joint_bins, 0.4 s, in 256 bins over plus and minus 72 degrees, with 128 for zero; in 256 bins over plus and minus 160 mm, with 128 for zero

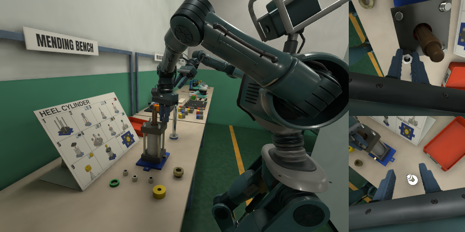R joints 103 75 -85 119 -79 64 1, 458 -233 317, 45 45 -77, 71 -70 0, 46. L joints 120 5 -125 87 -54 63 131, 457 -2 193, 0 0 -100, 92 -40 0, 17. Torso joints 405. Base. Camera 255 674 430, 22 -93 -30, -97 -24 5

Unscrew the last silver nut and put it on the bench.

128 128 128 128 128 128 128 106 130 127 126 128 130 127 141 74 128 128 128 128
